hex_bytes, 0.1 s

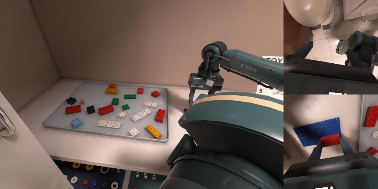R 241 348 432, 1 100 -1, -99 1 13, 56. L -262 680 -237, -8 99 -10, 53 13 84, 110. Base. Head -50 36. Camera 1208, 0 58 81, 100 0 0

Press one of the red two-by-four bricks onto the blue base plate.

7F17F685980180081C95D800800800800800800000800800800800800
